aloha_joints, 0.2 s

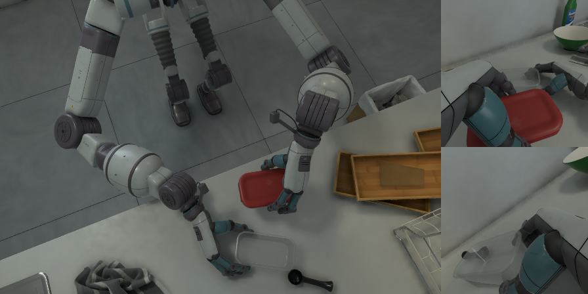R joints 80 40 -40 99 -152 42 -77, 943 -141 23, 49 77 -42, 85 -53 2, 72, tips 21 12 154, 30 104 155, 9 104 154. L joints 96 21 -36 99 53 -89 46, 824 -20 116, -9 -40 -91, -98 22 1, 92, tips 21 -1 154, 30 -114 155, 6 -114 155. Torso joints 278. Camera 997 -241 1048, -33 14 -93, 38 93 0
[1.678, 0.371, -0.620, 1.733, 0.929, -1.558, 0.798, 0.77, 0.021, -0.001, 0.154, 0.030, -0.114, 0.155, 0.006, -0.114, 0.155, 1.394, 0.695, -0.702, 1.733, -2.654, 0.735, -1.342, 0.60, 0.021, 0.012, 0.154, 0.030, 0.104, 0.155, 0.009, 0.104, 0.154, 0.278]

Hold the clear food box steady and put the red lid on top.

[1.746, 0.306, -0.635, 1.536, 1.000, -1.487, 0.621, 0.65, 0.022, -0.019, 0.155, 0.030, -0.102, 0.156, 0.006, -0.107, 0.154, 1.397, 0.694, -0.712, 1.720, -2.625, 0.740, -1.347, 0.48, 0.021, 0.020, 0.153, 0.030, 0.098, 0.155, 0.005, 0.100, 0.155, 0.278]
